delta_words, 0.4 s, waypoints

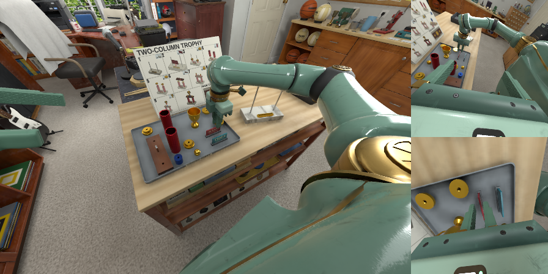R 47 392 418, -1 100 0, 48 0 -88, 18. L -233 128 153, 84 37 39, 47 -15 -87, 110. Camera 456, 0 76 65, 100 0 0

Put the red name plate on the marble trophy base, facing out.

R left 4 down 25 near 5 tipaway 0 L right 0
